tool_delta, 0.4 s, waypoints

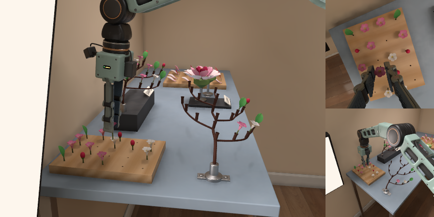R -130 282 739, -10 99 2, 25 1 97, 25. Base. Camera 401, 0 31 95, 100 -1 0

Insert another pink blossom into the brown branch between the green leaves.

R429555412508504552499 B500500500
